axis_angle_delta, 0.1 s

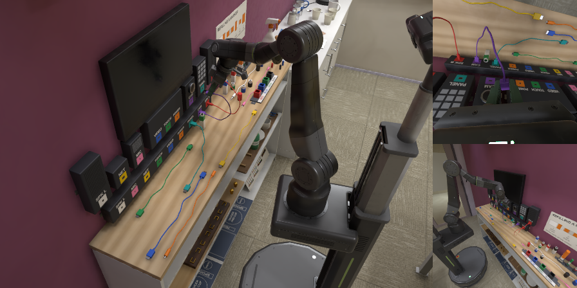R 511 -307 280, 42 4 -91, -9 100 0, 19. Base. Camera 173 894 1113, 19 -72 -67, -97 -25 0

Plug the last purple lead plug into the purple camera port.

position: 0.8 -2.5 -2.0; rotation: 0.01 0.00 -1.00 8.5; gripper: 0.0
base: 0.0 0.0 0.0
